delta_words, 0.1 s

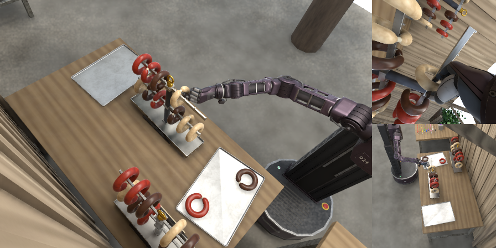R 109 877 662, -88 19 43, -47 -19 -86, 10, tips 12 24 104, 13 54 105, 6 38 52, -9 36 47, -18 35 43. Base. Camera 1158, 10 86 50, 99 -12 0

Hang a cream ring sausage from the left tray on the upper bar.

R down 6 tipnear 1 ccw 1 tipleft 2 close 10t502518494i503481493m500500500r500500500l500500500 B500500500
